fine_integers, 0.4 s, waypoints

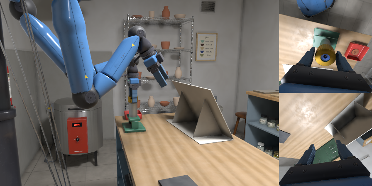R 452 -329 315, 46 -28 -84, 81 52 27, 70. L 549 -30 176, 0 0 -100, 53 85 0, 69. Base. Camera -271 -897 414, 70 70 -17, 70 -71 -1
45221,-32878,31511,13072,22148,-32,7043,54862,-3007,17625,8728,30148,-30,6862,0,0,0

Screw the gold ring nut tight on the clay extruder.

45224,-32916,31513,13072,22150,-32,7043,54820,-2975,17631,-4356,31109,-60,6862,0,-1,-2
